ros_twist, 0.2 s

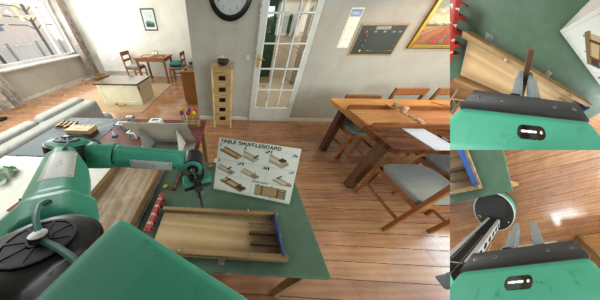R 385 -357 340, 0 1 -100, 40 -92 0, 24. L 433 314 141, -1 0 -100, 70 -71 -1, 9. Base. Head 26 40. Camera 130 37 739, 69 33 -65, 43 -90 0

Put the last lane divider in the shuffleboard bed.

right_twist: {linear: {x: 0.000, y: 0.000, z: 0.000}, angular: {x: 0.00, y: 0.00, z: 0.00}}
right_gripper: {position: 0.024}
left_twist: {linear: {x: -0.008, y: -0.193, z: 0.017}, angular: {x: 0.01, y: 0.02, z: -1.30}}
left_gripper: {position: 0.000}
cmd_vel: {linear: {x: 0.000, y: 0.000}, angular: {z: 0.00}}
head: {pan: 0.00, tilt: 0.00}
